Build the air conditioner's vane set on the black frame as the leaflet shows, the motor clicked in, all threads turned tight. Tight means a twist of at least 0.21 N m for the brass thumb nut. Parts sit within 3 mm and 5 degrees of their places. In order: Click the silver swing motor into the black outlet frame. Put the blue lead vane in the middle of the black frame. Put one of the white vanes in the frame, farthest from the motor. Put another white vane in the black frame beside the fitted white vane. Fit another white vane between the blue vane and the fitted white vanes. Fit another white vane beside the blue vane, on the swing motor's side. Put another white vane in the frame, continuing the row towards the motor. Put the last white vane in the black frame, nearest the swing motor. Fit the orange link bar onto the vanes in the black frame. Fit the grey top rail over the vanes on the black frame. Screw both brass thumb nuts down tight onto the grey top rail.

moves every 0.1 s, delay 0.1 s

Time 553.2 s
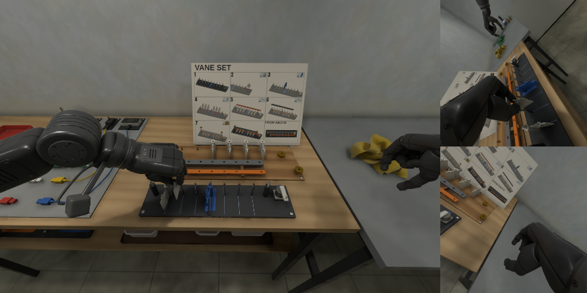C541 R599575310501600500501500600022t515521624i515572625m506543574r490540566l479539559e642557227 L477589315509596527401512490000t515461624i517448626m507455563r490457556l478458551e380560270 E500532

hold
L499500499
hold
hold
L499507500
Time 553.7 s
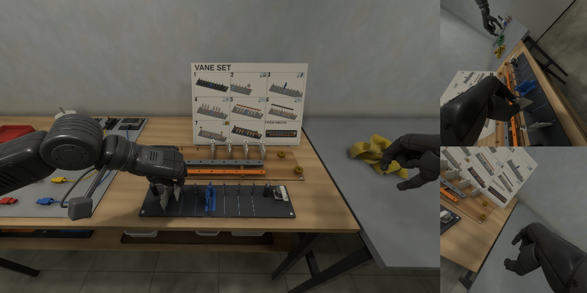C541 R599575310501600500501500600022t515521624i515572625m506543574r490540566l479539559e642557227 L477590315509596527401512490000t515461624i517448626m507455563r490457556l478458551e380561270 E500532

L499514500499500500500t503489496
L499520500e499505498
L500522500499500499500e499506497
L499519499
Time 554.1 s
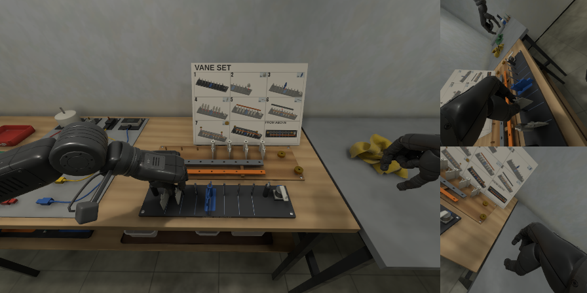C541 R599575310501600500501500600022t515521624i515572625m506543574r490540566l479539559e642557227 L477597315509596526401512490000t516461624i517448626m507455563r490457556l478458551e380563269 E500532

L499514499t501492497i501509497
L499507500t500497499i500503499
Lt500501500i500499500
Lt500501500
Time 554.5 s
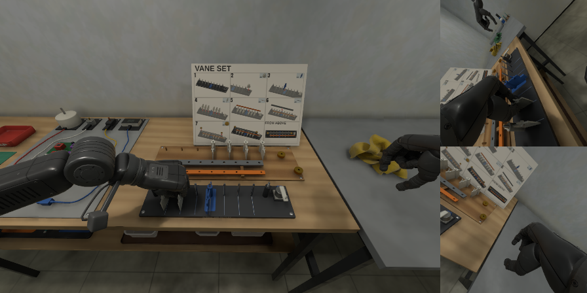C541 R599576310501600500501500600022t515521624i515572625m506543574r490540566l479539559e642557227 L477603316510596525401513490000t515462624i516448626m507455563r490457556l478458551e379565268 E500532

Lt500502500i500498500
Lt501502500i500498500
Lt500506500i499492500m500500502r500501501l500501501
Lt500505500m500499504r500501502
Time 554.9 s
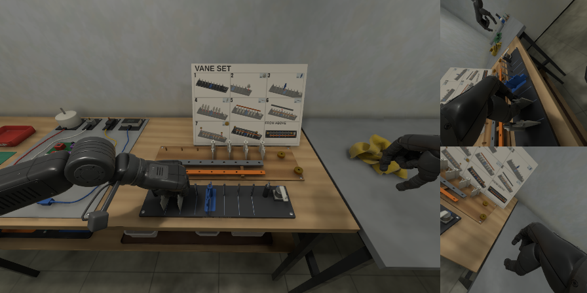C541 R599576310501600500501500600022t515521624i515572625m506543574r490540566l479539559e642557227 L477603316510596525401513490000t515464624i516446626m507455563r490457556l478458551e379565268 E500532

L500492499t500502500m500501505r500502506l500501504
L500482499m499502507r500501504l501502506
L501472503t500499500r500501507
L504468509m500501505r500501505l501500503
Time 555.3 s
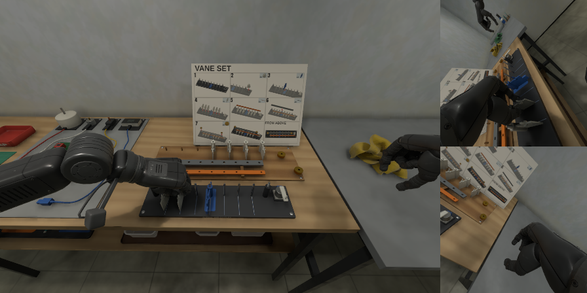C541 R599576310501600500501500600022t515521624i515572625m506543574r490540566l479539559e642557227 L477598316510596525401513490005t515467624i516439626m506456570r490459561l478460556e380563270 E500532

L510477523m500500502r500501504l501500502
L515491537500501501500m500500502e523496530
L519499544r500500501e528497533
L519500544501500501500l500500501
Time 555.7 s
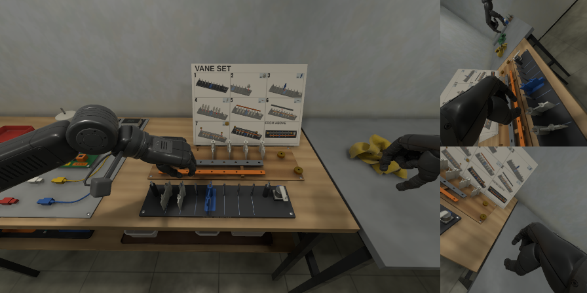C541 R599576310501600500501500600022t515521624i515572625m506543574r490540566l479539559e642557227 L482590328509596525401512491005t515467624i516438626m506457573r490460565l479460558e389560281 E500532

L518500544501500501500
L518500544501501502500
L519500544
L518500543501500501500
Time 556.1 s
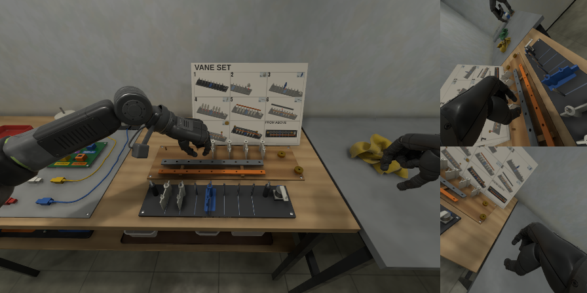C541 R599575310501600500501500600022t515521624i515572625m506543574r490540566l479539559e642557227 L491590347507597525401509492005t515467624i516438626m506457574r490460566l478460559e403561293 E500532

L516501538502500501500
L513503532e528498514
L508508521
L503511509
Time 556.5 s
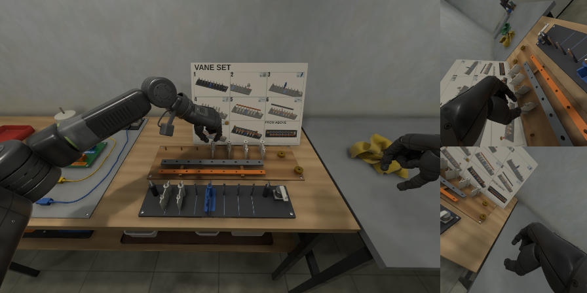C541 R599576310501600500501500600022t515521624i515572625m506543574r490540566l479539559e641557226 L497592363506596526401508492005t515467624i516438626m506457574r490460566l478460559e415561299 E500532

L500508502
L498502500
hold
hold
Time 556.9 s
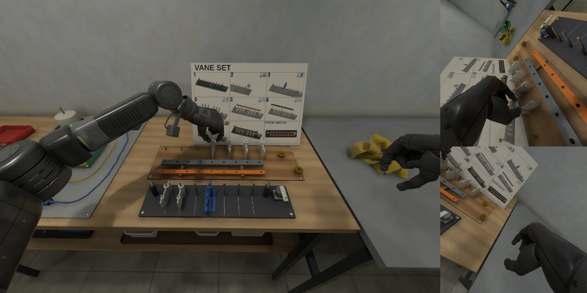C541 R599576310501600500501500600022t515521624i515572625m506543574r490540566l479539559e641557226 L498595364506596526401508492005t515467624i516438626m506457574r490460566l478460559e416562299 E500532

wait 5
L499498499
hold
hold
hold
L499507497
L499516496500499501500t500498500i500504500
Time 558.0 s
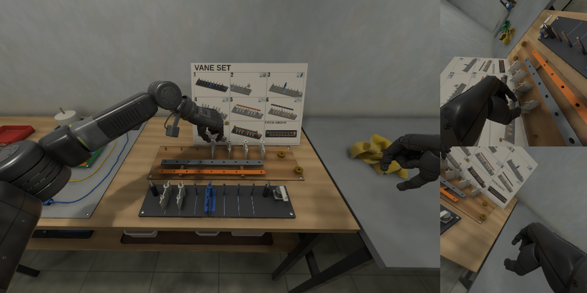C541 R599576310501600500501500600022t515521624i515572625m506543574r490540566l479539559e641557226 L498595364506596526401508492005t515467624i516438626m506457574r490460566l478460559e415563299 E500532

L498519497t500496500i501506500
L499515498t500496500i501506500
L499508499t500496500i501507499
L499503499t500496500i501506499
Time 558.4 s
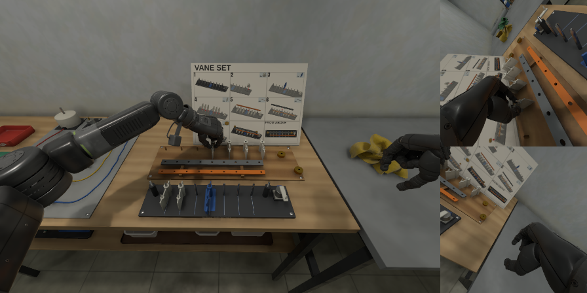C541 R599576310501600500501500600022t515521624i515572625m506543574r490540566l479539559e641557226 L497602363505596526401507491000t515464624i516443626m506457574r490460566l478460559e415566299 E500532

L499500499t500496500
Lt500499500i500501500
Lt500495498i500505498m500500499r500500499
Lt501491496i501510496m500500497r500500497l501500498
L500498499t501490496i502511495
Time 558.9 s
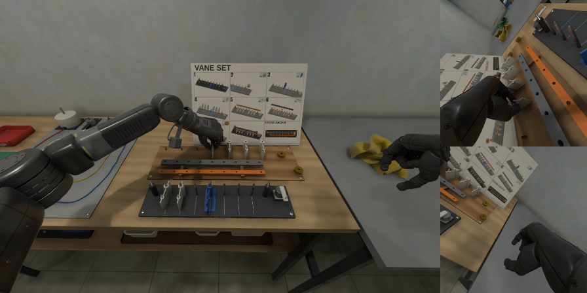C541 R599576310501600500501500600022t515521624i515572625m506543574r490540566l479539559e641557226 L497603363505596526401507491000t515462624i517448625m506457573r490460565l479460559e415566299 E500532

L500488499t501489496i502511496m500500497r500500497l501500497
L499476499m500500497r500500497
L498464496m500500497l501500498e499480501
L497458490m500500497r500500497l500500498e495476499
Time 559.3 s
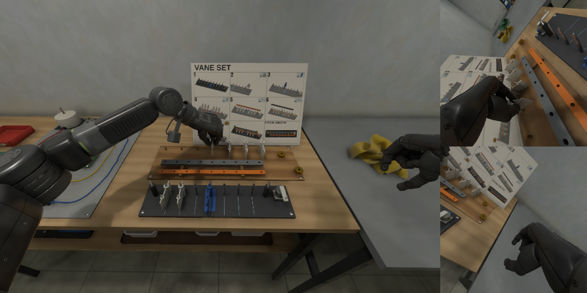C541 R599576310501600500501500600022t515521624i515572625m506543574r490540566l479539559e641557226 L497594363505596526401507491000t515461624i517448625m506457569r490460561l479460556e415562299 E500532

L494467473
L490482457m500500497r500499497l500500498
L487492448
L486497445m500500497r500499498l500499498e467497479
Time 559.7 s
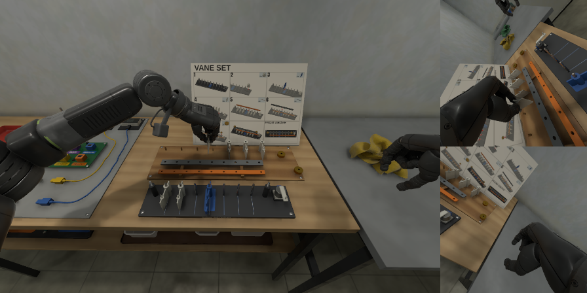C541 R599576310501600500501500600022t515521624i515572625m506543574r490540566l479539559e641557226 L494585347505596527401507491000t515461624i517448625m506457566r490459558l479460553e404557294 E500532

L487499446e469496478
L488499447t502490497m500499498r500499498l500499498
L489500449
L489500455
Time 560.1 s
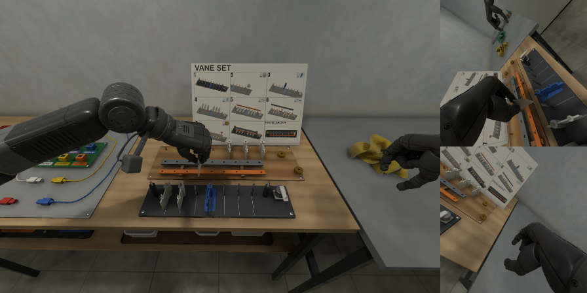C541 R599576310501600500501500600022t515521624i515572625m506543574r490540566l479539559e642557227 L490585327505596527401507491000t515461624i517448625m506456563r490459557l478459552e394556286 E500532

L492502468m500499499r499498499l500499500
L495504480
L497503490
L499501497
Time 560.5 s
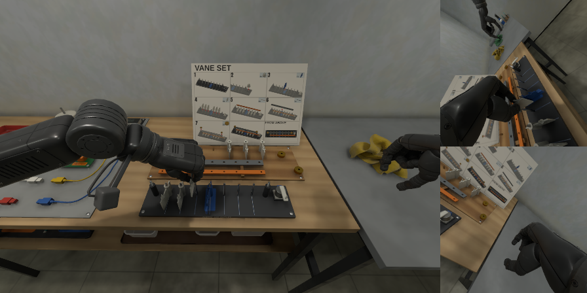C541 R599576310501600500501500600022t515521624i515572625m506543574r490540566l479539559e642557227 L487586315505596527401507491000t515462624i517448625m506455562r490457556l478458551e388557280 E500532

hold
hold
hold
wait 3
L499501500500499498500
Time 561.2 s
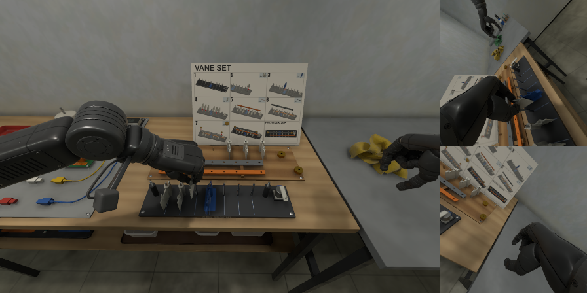C541 R599576310501600500501500600022t515521624i515572625m506543574r490540566l479539559e642557227 L487586315505596526401507491000t515462624i517448625m506455562r489457556l478458551e388557280 E500532

L499503500500498497500
L499504499
L499504499
L499505499
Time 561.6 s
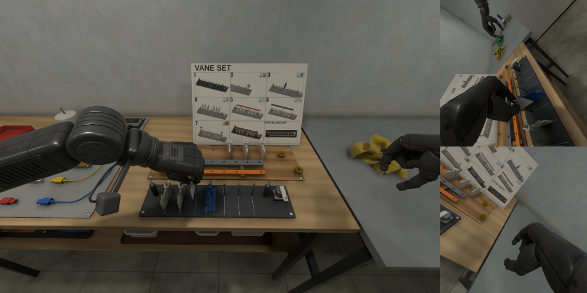C541 R599576310501600500501500600022t515521624i515572625m506543574r490540566l479539559e642557227 L487588315507596526401510490000t515462624i517448625m506455562r489457556l478458551e387558279 E500532

L499505499
L499503499
hold
hold
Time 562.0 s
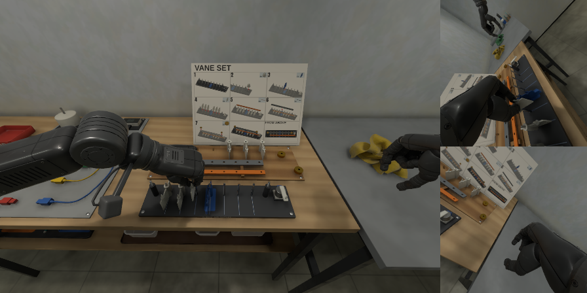C541 R599576310501600500501500600022t515521624i515572625m506543574r490540566l479539559e642557227 L487590315507596526401510490000t515462624i517448625m506455562r489457556l478458551e387559279 E500532

L499506499
L499514500
L499520500500501500500e498507498
L499522499e498507497
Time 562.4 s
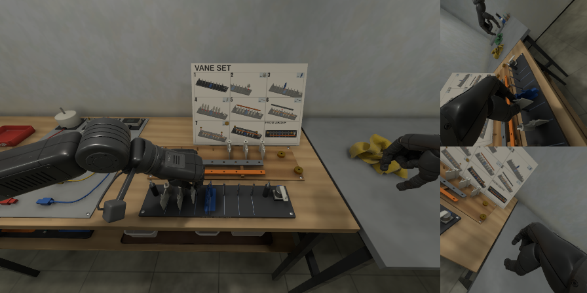C541 R599576310501600500501500600022t515521624i515572625m506543574r490540566l479539559e642557227 L487595315507596526401510490000t515462624i517448625m506455562r489457556l478458551e386561278 E500532

L500519499
L500513499500500499500t501492497i501507497
L499507499t500497499i500502499
L499502500t500501500i500499500
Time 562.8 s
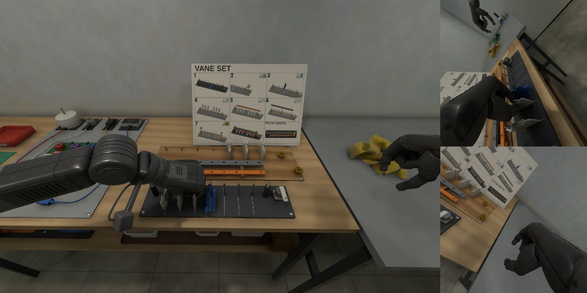C541 R599576310501600500501500600022t515521624i515572625m506543574r490540566l479539559e642557227 L487602315508596526401510490000t515462624i517448625m506455562r489457556l478458551e386564278 E500532

Li500499500
Lt500502500i500498500
Lt500503500i500498500
Lt500505500i499493500m500500502r500501501l500501501
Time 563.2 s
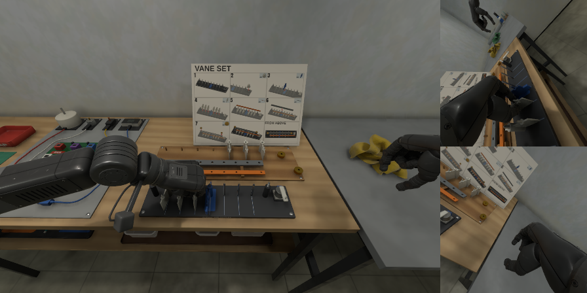C541 R599576310501600500501500600022t515521624i515572625m506543574r490540566l479539559e642557227 L487602315508596526401510490000t515464624i517446625m506455562r489457556l478458551e386564278 E500532

L499498499r500501502l500500503
L499491499t500502500m500501507r500502506l500501504
L499481500m500502508r500501504l501502506
L502472504m500501507r500501506
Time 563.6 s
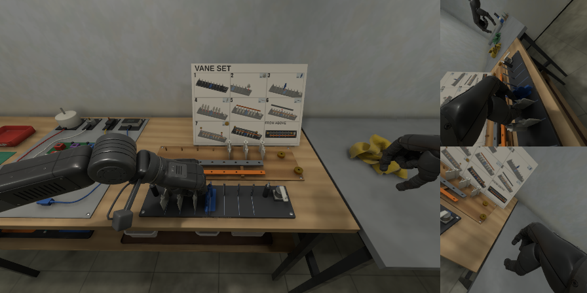C541 R599576310501600500501500600022t515521624i515572625m506543574r490540566l479539559e642557227 L487599315508596526401510490005t515468624i516440625m506456569r490459561l478459555e386563278 E500532

L506468510i500499500m500499503r500501505l501500502
L512478523500500501500m500500502l501500502
L518492537m500500502e526494525
L522500543
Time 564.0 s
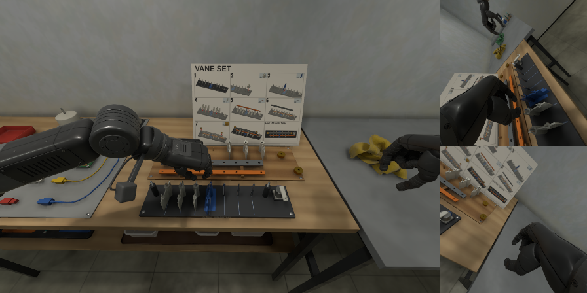C541 R599576310501600500501500600022t515521624i515572625m506543574r490540566l479539559e642557227 L492590325507596526401510490005t515468624i516439625m506456573r490460565l479460559e394559286 E500532

L523500544501501500500
L522500543501501501500m500500501
L522500543
L522500543
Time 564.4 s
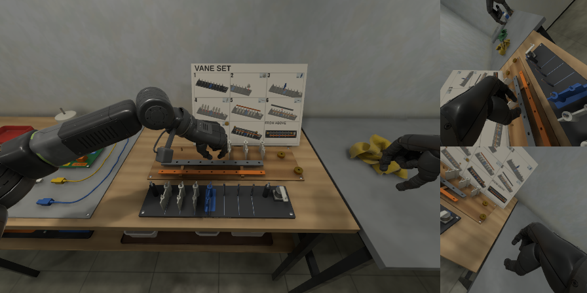C541 R599576310501600500501500600022t515521624i515572625m506543574r490540566l479539559e641557227 L502591344506596526401508492005t515468624i516439625m506456574r490460566l479460559e408559296 E500532

L522500543501500500500e538498518
L519501539
L516503532
L510508520501500500500
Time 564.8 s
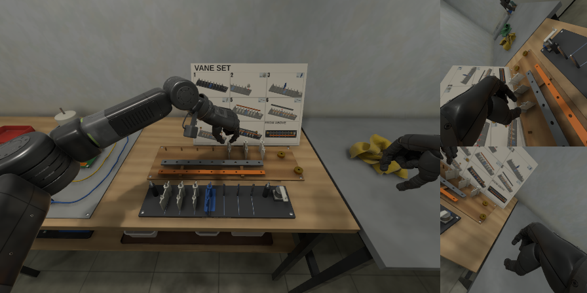C541 R599576310501600500501500600022t515521624i515572625m506543574r490540566l479539559e641557226 L511591361506597526401508492005t515468624i516439625m506456574r490460566l479460559e424559303 E500532

L504511509
L500508503
hold
hold
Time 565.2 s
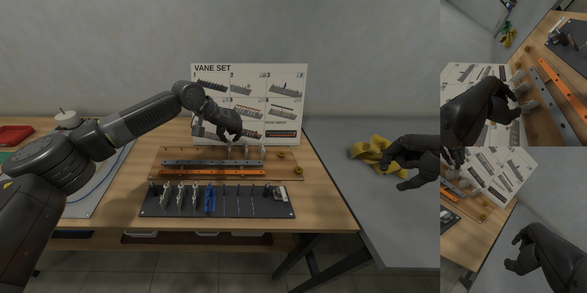C541 R599576310501600500501500600022t515521624i515572625m506543574r490540566l479539559e641557226 L512595364506596526401508492005t515468624i516439625m506456574r490460566l479460559e427561303 E500532

hold
hold
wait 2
L499508497
L499516496t500498500i500502500
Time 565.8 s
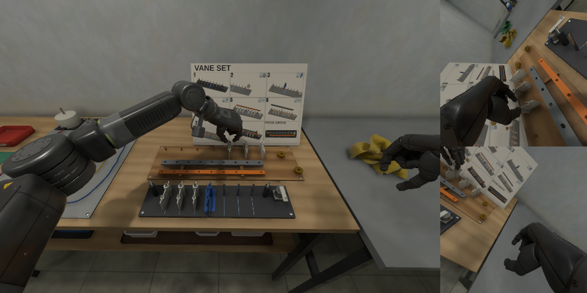C541 R599576310501600500501500600022t515521624i515572625m506543574r490540566l479539559e641557226 L512595364506596526401508492005t515468624i516439625m506456574r490460566l479460559e427561303 E500532

L498519497500499500500t500496500i500504500
L498515498i500504500
L499509499t500496500i500505500
Lt500496500i501505500
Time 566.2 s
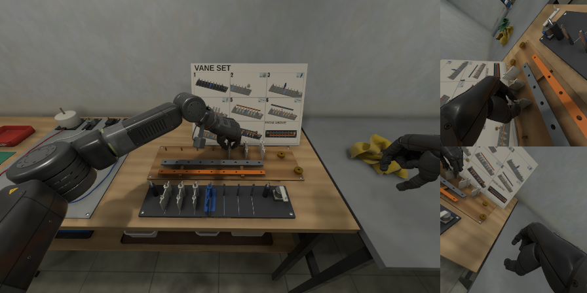C541 R599576310501600500501500600022t515521624i515572625m506543574r490540566l479539559e641557226 L512603363505596526401508491000t515464624i516442625m506456574r490460566l479460559e425565303 E500532

Li501505500
L499499499t500496500i501505500
Lt500499500i500503500
Lt500495498i500505497m500500499
